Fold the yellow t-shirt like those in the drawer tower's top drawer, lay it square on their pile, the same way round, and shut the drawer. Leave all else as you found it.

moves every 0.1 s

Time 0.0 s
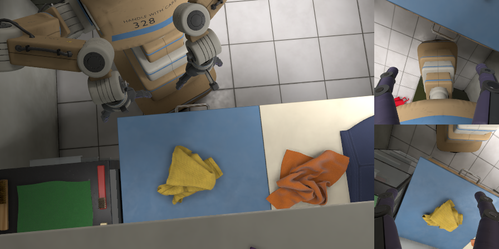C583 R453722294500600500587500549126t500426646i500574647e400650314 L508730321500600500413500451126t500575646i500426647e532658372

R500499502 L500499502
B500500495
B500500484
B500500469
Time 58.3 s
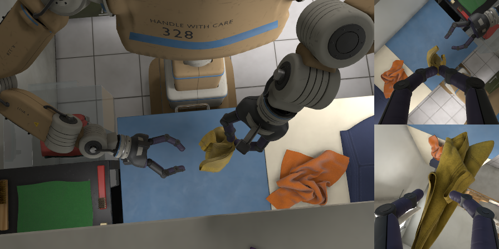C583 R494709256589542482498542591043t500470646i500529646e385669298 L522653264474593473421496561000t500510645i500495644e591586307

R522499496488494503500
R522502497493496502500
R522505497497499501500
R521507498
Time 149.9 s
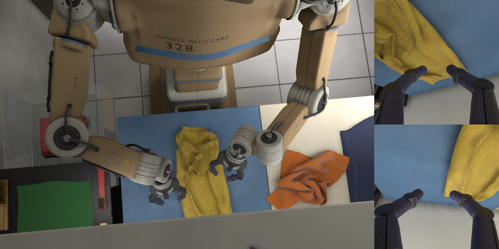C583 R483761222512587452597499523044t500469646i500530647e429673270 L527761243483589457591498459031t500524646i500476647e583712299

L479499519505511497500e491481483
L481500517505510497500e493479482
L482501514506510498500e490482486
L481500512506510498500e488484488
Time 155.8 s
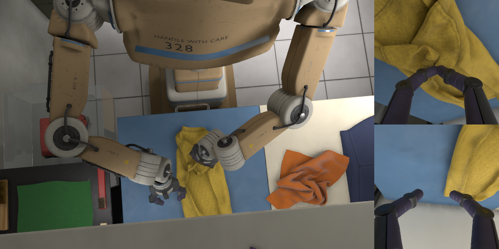C583 R483761222512587452597499523044t500469646i500530647e429673270 L509772254487597480584500446000t500508644i500495645e566698290

L499495507501512500500t500512501i500486502
L500497507502513499500t500515502i500482503
L500499507502511499500i500490501
L499501507501506499500t500504500
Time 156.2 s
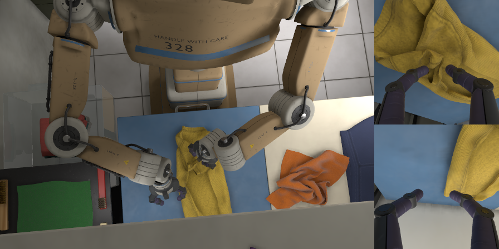C583 R483761222512587452597499523044t500469646i500530647e429673270 L508771257485598485574500432029t500524646i500478647e567697289

L499503507
L500506505
L501507502
L501507501i500501500
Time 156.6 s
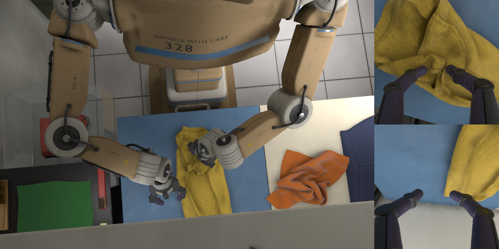C583 R483761222512587452597499523044t500469646i500530647e429673270 L508774258486598485573500432030t500523646i500477647e566698290

L500507501t500499501
L500505502
L501503502t500499500
hold
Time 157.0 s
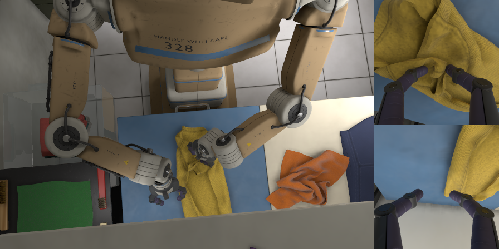C583 R483761222512587452597499523044t500469646i500530647e429673270 L508777258486598485573500432028t500522646i500478647e566700291

hold
Lt500497500i500503500
Lt500496499i500507498
Lt500490497i500515495
Lt500485494i500522491
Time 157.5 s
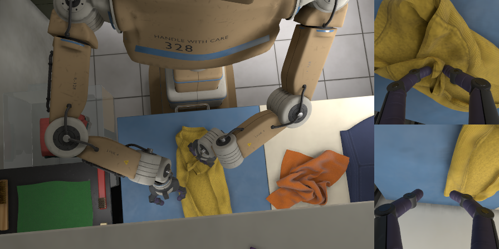C583 R483761222512587452597499523044t500469646i500530647e429673270 L508777258486598485573500432011t500515644i500488644e566700291

hold
Lt500491497i500513495
Lt500492498
hold
Lt500490497i500512495
Lt500490496i500513494
Lt500490496i500514494
Lt500490496
hold
Lt500489495i500515493
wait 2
L502497502500499500500
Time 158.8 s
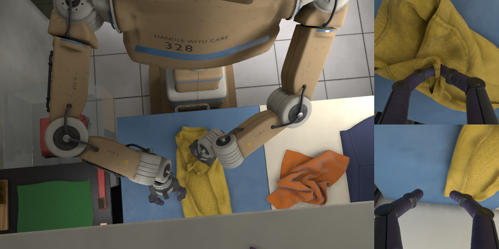C583 R483761222512587452597499523044t500469646i500530647e429673270 L508777258486598485574500432000t500510644i500493643e566700291

L504495502500496500500
L506493502500493500500
L508493502501491499500
L509494503501490499500
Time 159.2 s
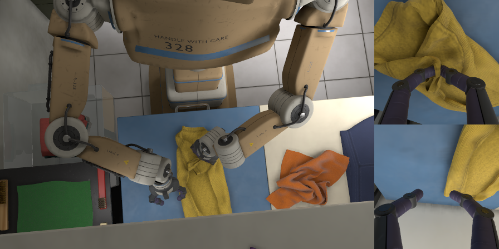C583 R483761222512587452597499523044t500469646i500530647e429673270 L511775259488598484581500441000t500510644i500493643e567700290

L510496503501489499500e504496497
L511498502501489500500e505493495
L511499502501490500500e505493495
L509501503501491499500e503495497
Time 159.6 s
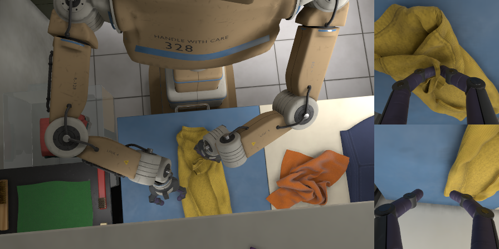C583 R483761222512587452597499523044t500469646i500530647e429673270 L515775259491598484589500454000t500510644i500493643e569698289

L509501502501491499500e503496498
L508501502501493500500e503497498
L506501502500496500500e502497498
L503500501500498500500
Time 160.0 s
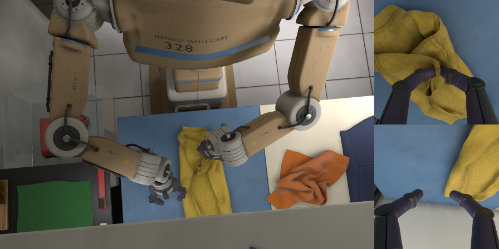C583 R483761222512587452597499523044t500469646i500530647e429673270 L518776259493598484592500462000t500510644i500493643e571697288

L502499501500499500500
hold
hold
L499498502
Lt500492496i500511495e497496498
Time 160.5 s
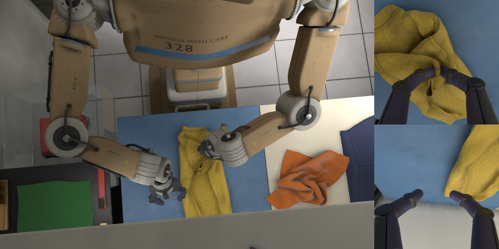C583 R483761222512587452597499523044t500469646i500530647e429673270 L518776259493598484593500463000t500510644i500493643e571697288

L499499501t500500499i500500499
Lt500509502i500489503
Lt500510502i500487503
Lt500510502i500487503
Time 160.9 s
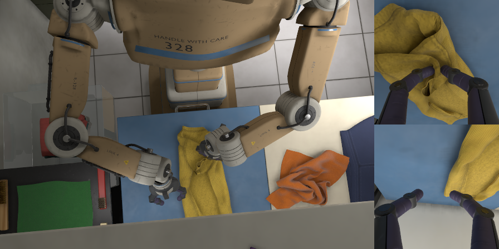C583 R483761222512587452597499523044t500469646i500530647e429673270 L517776259493598484593500463014t500517646i500486645e570696288

Lt500504500i500494501
Lt500502500i500497501
L504498501i500499500
L507497500e505494496
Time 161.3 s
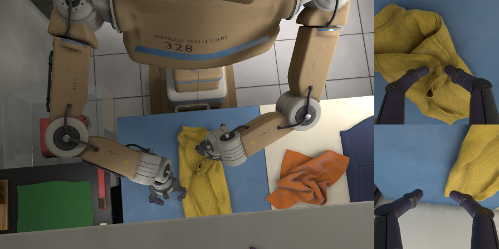C583 R483761222512587452597499523044t500469646i500530647e429673270 L518776259493598484593500463024t500521646i500480647e571696288

L510497499e507492495
L512496498e509493496
L513495498e511492496
L515494498t500502500i500498500e511490495
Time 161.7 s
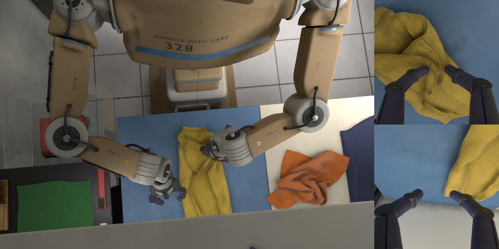C583 R483761222512587452597499523044t500469646i500530647e429673270 L522775258493598484593500462025t500521646i500479646e575693286

L515492498e512486494
L514489498t500505500i500495500e511483493
L513484497e510481493
L514482496t500505500i500494500e511480494
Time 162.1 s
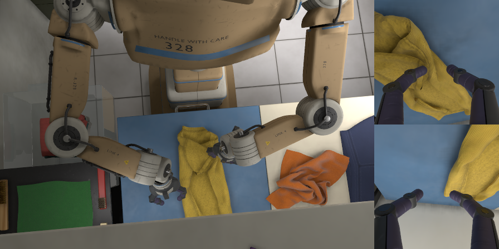C583 R483761222512587452597499523044t500469646i500530647e429673270 L528770256493598483593500463033t500526646i500476646e581686283

L513485492498498500500t500505500i500495500e510481495
L513490487495495501500i500496500e511486497
L515492481492493502500e514491499
L518491475490491503500e518495501
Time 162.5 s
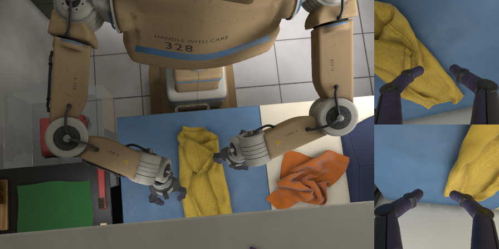C583 R483761222512587452597499523044t500469646i500530647e429673270 L534766250493597476595499469043t500530646i500471647e587680282

L520490474489491503500e519498503
L520489474489491503500e519503505
L518490476490492503500
L516492480491493502500
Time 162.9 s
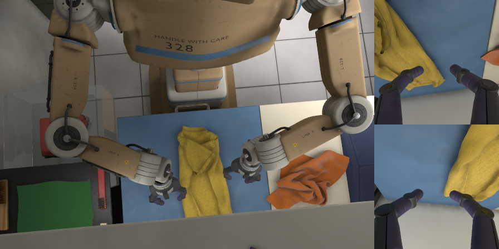C583 R483761222512587452597499523044t500469646i500530647e429673270 L542762238493592461598500482043t500530646i500470647e595680284

L511493484492494501500
L508495490495496501500
L504497496
L501498500499499500500
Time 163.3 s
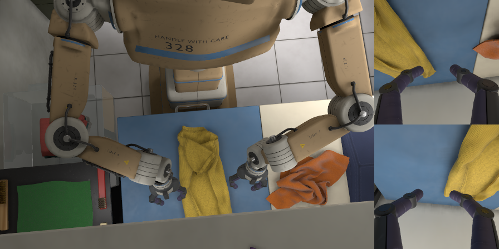C583 R483761222512587452597499523044t500469646i500530647e429673270 L546760232494589454599500488043t500530646i500470647e598680284

hold
hold
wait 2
L499499501
hold
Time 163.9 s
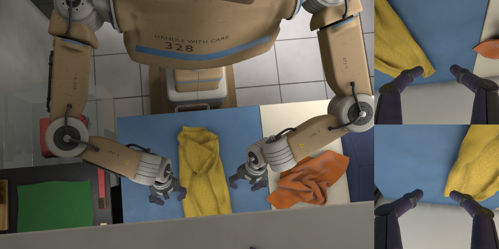C583 R483761222512587452597499523044t500469646i500530647e429673270 L546760232494588454599500488043t500530646i500470647e597680284

hold
hold
R505498510502500500500t500488500i500512500
R510498520505501501500t500480500i500520500
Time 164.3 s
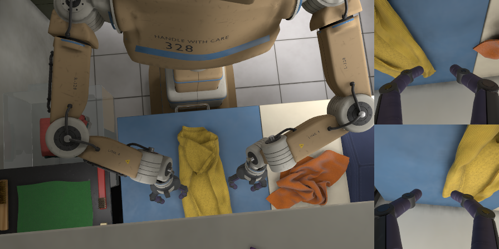C583 R485761224512588454597499523055t500463646i500535647e429673270 L546760232495588454599500488043t500530646i500470647e597680284

R515498528507502502500
R519498534509502502500
R520499534510502502500
R519499532510502502500
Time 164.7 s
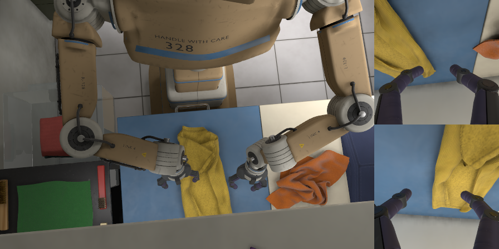C583 R493761238509593465598498520083t500450646i500549647e437673269 L546760232494588454599500488043t500530646i500470647e597680284

R518499531510502502500 L499498501
R516500529510502502500
R515500526510502502500e523498502
R515501524510502502500e525496503
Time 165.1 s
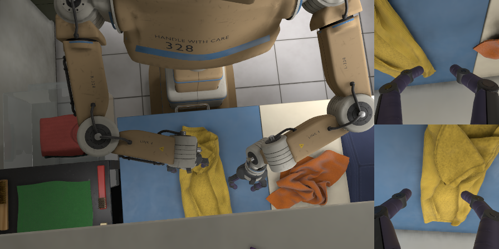C583 R500761250505598479599498517083t500450646i500549647e447673270 L546760232494588454599500488043t500530646i500470647e597680284

R514501522510502502500e525493503
R513501520510502502500
R511501518509502502500
R511504516508502502500
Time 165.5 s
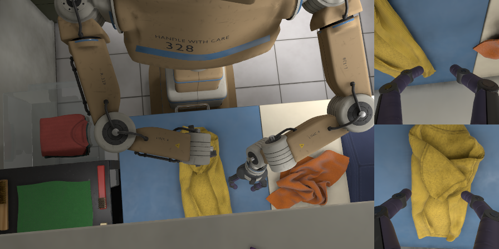C583 R506763258502600493599499514083t500450646i500549647e456672271 L546760232494588454599500488043t500530646i500470647e597680284

R510514515
R509523513
R505526509
R501523504
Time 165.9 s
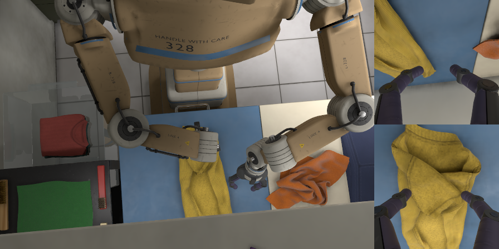C583 R509773262500600496599500513083t500450646i500549647e462678274 L546760232494588454599500488043t500530646i500470647e597680284

R499517502
R499511501
R499505501
hold
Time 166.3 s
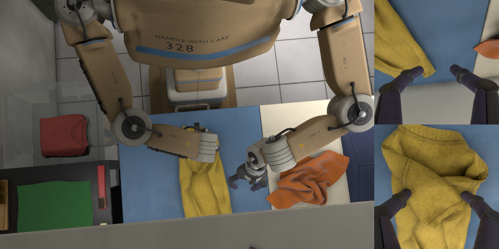C583 R509777262501600495599500513083t500450646i500549647e463682276 L546760232494588454599500488043t500530646i500470647e597680284

hold
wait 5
R498499501
R498500501
hold
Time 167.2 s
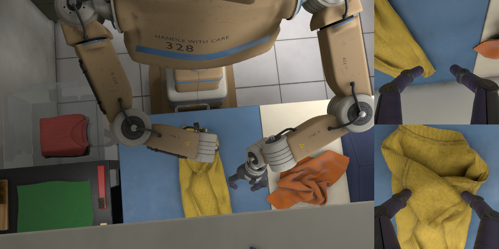C583 R509777262501600495599500513083t500450646i500550647e463682276 L546760232494588454599500488043t500530646i500470647e597680284

R499500502
R499500502
R499500501
R499500501
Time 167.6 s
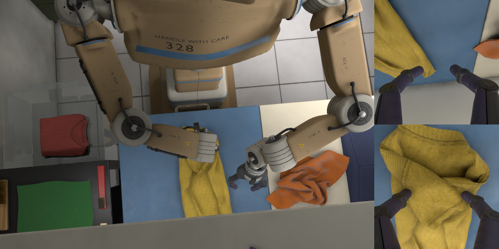C583 R509778262501600495599500513083t500449646i500550647e463682276 L546760232494588454599500488043t500530646i500470647e597680284

R499500501
R499500502
R499500504
R499500507
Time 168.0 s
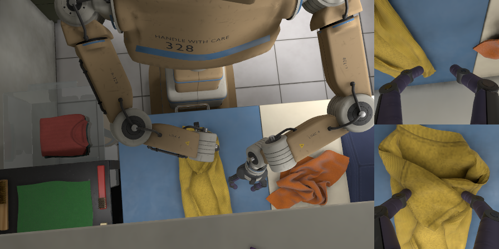C583 R509778263501600495599500513084t500449646i500550647e463683276 L546760232494588454599500488043t500530646i500470647e597680284

R498499509i500501500
R498499510
R498500512
R498500513
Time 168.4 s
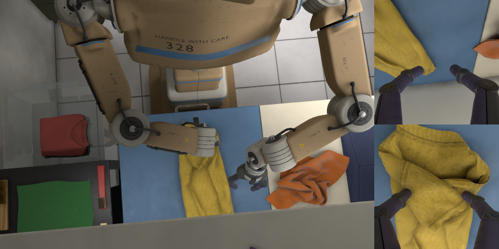C583 R509779267501600495599500513084t500449646i500551646e462684276 L546760232494588454599500488043t500530646i500470647e597680284

R498500512
R498500513
R498500513i500499500
R498500513
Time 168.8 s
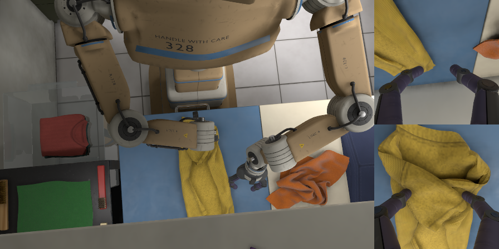C583 R508779272501600495599499513084t500449646i500551646e460685276 L546760232494588454599500488043t500530646i500470647e597680284

R498500511
R498500509
R499500505
Rt500500501i500499501
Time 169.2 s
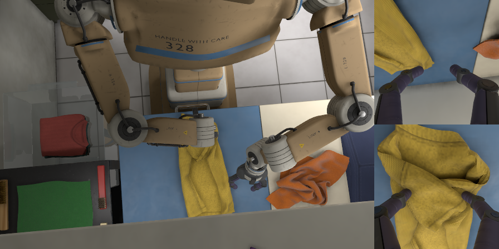C583 R508779275501600495599499513084t500449646i500550646e460685276 L546760232494588454599500488043t500530646i500470647e597680284

hold
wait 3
R498501503
R498500506t500500499
R498500509
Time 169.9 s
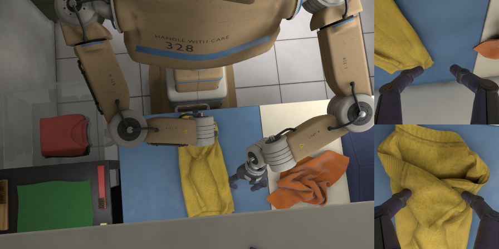C583 R508779276502600495599499513084t500449646i500550647e460685276 L546760232494588454599500488043t500530646i500470647e597680284

R498501510
R498500512
R498500514
R498501514
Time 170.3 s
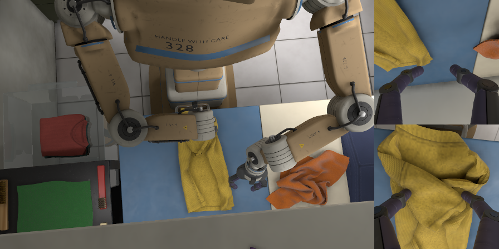C583 R508779281502600495599499513084t500449646i500550647e460687276 L546760232494588454599500488043t500530646i500470647e597680284

R498501514
R498501514t500501500
R498501514
R498501514
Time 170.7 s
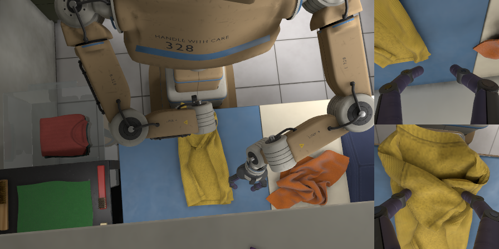C583 R508779286502600495599499513084t500450646i500550647e460688277 L546760232494588454599500488043t500530646i500470647e597680284

R498501514
R498501513
R498501512t500500501i500500499
R498501510
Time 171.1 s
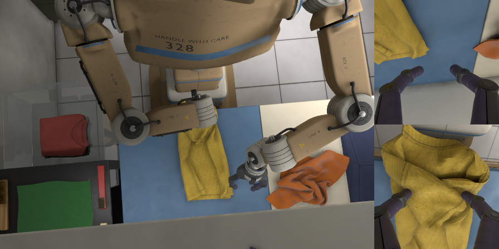C583 R507779291502600495599499513084t500450646i500550646e461689278 L546760232494588454599500488043t500530646i500470647e597680284

R498501508
R498500506i500499501
hold
hold
hold
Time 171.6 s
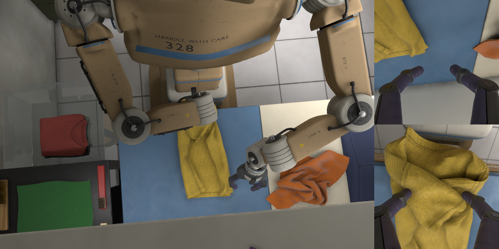C583 R507779292501600495599499513084t500450647i500550646e461690278 L546760232494588454599500488043t500530646i500470647e597680284

R499490500e501489496 Lt500501500i500499500
R499479500t500505499i500493500e504477493 L499499501500501500500
R499474499500499500500t500511499i500488500e502471491 L498498501501503500500
R498474498500497500500t500511500e499471491 L497498501502505500500
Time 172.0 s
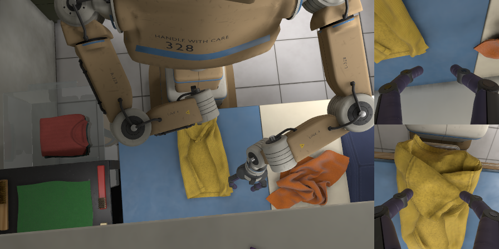C583 R507772292502600495599499514073t500455646i500545647e462682276 L545760232493589454599500486045t500531646i500470647e597680284

R497479495500495499500t500510499i500483498e497472492 L497498501503509501500
R496484492500493498500t500497500i500497500e492475492 L498498501505513501500
R495487488500493498500t500504500i500493500e489481493 L498498500507514501500
R494488485500492498500t500500501i500505501 L496499500507515501500
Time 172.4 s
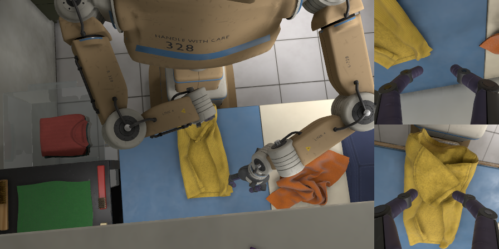C583 R506765288504600495597497522058t500460646i500534646e460671273 L545760232486592463595503470045t500531646i500470647e599678284

R493490483500492498500 L496499500507515501500
R493491482500492498500t500499500 L496499500507515501500
R492493481500492498500 L496499501507515501500
R493495481500493497500t500505500i500495500 L497499501506514501500
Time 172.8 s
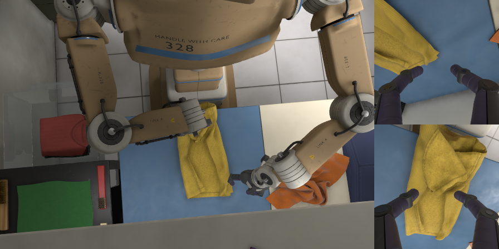C583 R503761280508600496594494534059t500462646i500538647e452668270 L543761232477595477586508450045t500531646i500470647e596676283

R494496482500493498500t500505500i500495500 L496499501506514501500
R494497482499492498500t500505500i500495500 L496499501506514501500
R495498484498489498500t500504499i500495499 L496499501502512500500
R496499485496487498500t500513497i500481496 L496499502498510499500
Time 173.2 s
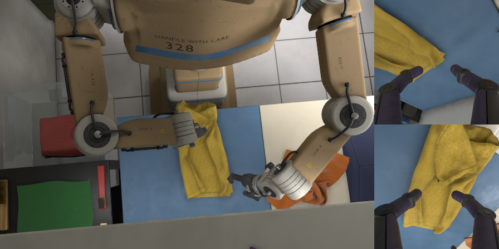C583 R501761272512599496588492546048t500467646i500532647e446666269 L541761232473595489574513434045t500531646i500470647e590674281

R497499485495485499500t500506499i500492499 L497499503496510499500
R497499485496484499500t500498501i500503501 L497499503496510499500
R497498485496485498500 L497499502496509498500
R496499484495485498500 L496499502496509498500
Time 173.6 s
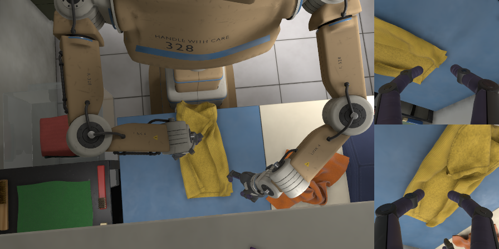C583 R500760265515599493575493566041t500470646i500528646e443665269 L540761232473595487564508424045t500531646i500470647e590674281

R496499484495485499500 L495499503497509499500
R497499485496485499500 L496499504497509499500
R497499484496485498500e496495499 L496499504496510499500
R497499484495485498500e495495500 L496500503496510499500e499501501
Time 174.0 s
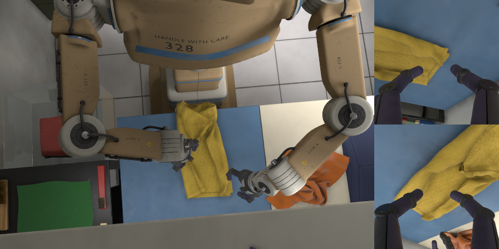C583 R499761257519598490558497581045t500469646i500531647e440663268 L538761233472595486552503415045t500531646i500470647e590673281

R497499485495485499500 L496500503497509499500e496498500
R498500484496485499500 L496499503497509499500
R498501484496485498500 L496499504496510499500
R498500484495485498500 L496500504496510499500
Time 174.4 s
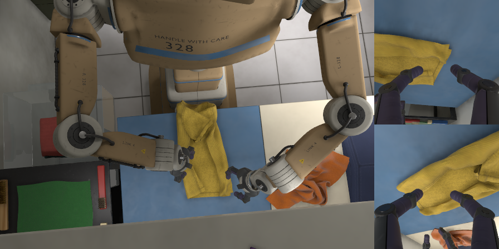C583 R498761249523597489538501593045t500469646i500531647e438662268 L536762234472595485539497408045t500531646i500470647e590672281

R498500484495485499500 L496500504496509499500
R498500483495485499500 L495499504496509499500
R499500484496485498500 L496499504497509499500
R499501484496485498500 L496499504497510499500
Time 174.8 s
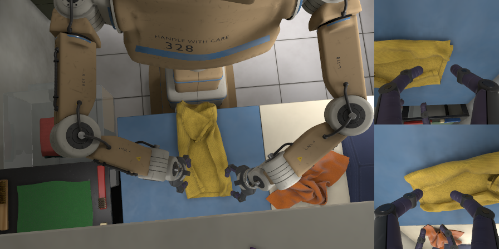C583 R497762242528595489515507599045t500469646i500531647e437662268 L534762235471594484526492404045t500531646i500470647e590672281

R499501485496486499500 L496499504497509499500
R499501487496488499500 L497499503497507499500
R500500491497492499500 L498499503498505499500
R500500495498495499500 L498499503498504499500
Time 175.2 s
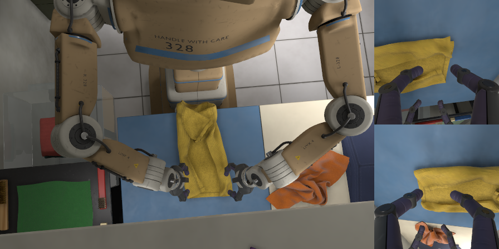C583 R497763236531595489499512599045t500469646i500531647e437663268 L533763236471594484516488402045t500531646i500470647e590672281

R499499498499497500500
hold
hold
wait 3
R501499501
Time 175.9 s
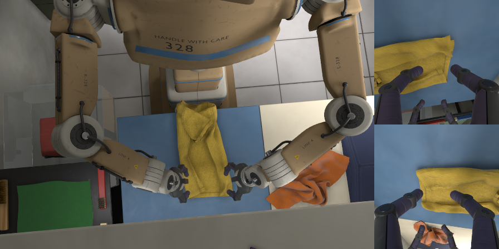C583 R497763235531594489495513599045t500469646i500531647e438663268 L533763236471594483513487402045t500531646i500470647e590672281

hold
hold
hold
R502498497501499500500t500505500i500495500 L500498497502501500500t500495500i500505500
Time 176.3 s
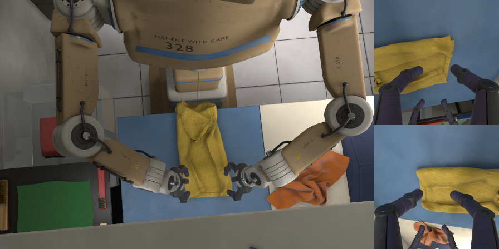C583 R497763235531594489495513599045t500469646i500531647e438663268 L533763236471594483513487402045t500531646i500470647e590672281

R504497492503499501500 L500497492503501500500
R505497486505499501500t500505500i500495500 L500496488505501500500t500495500i500505500
R507496483506498501500t500504499i500495499 L500496486506502500500t500498500
R508496484505498501500t500513496i500482494e534517505 L500497487506502499500t500493498i500510497
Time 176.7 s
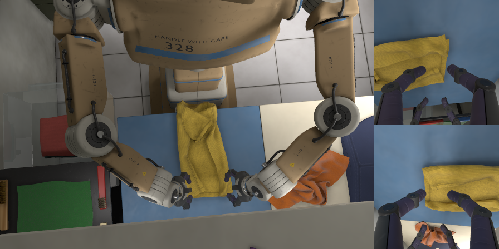C583 R499763229530595497493506600034t500475646i500525646e446666269 L533762231470595491511494401034t500526646i500475646e581671280

R507496486505499502500t500505498i500493498 L500496489505502499500t500497499i500505499
R504497491504499501500t500497501i500503501 L499496492503501500500t500491498i500512497
R504496494 L499495495502500500500t500503501i500496501
R501496498 L500496499i500495502
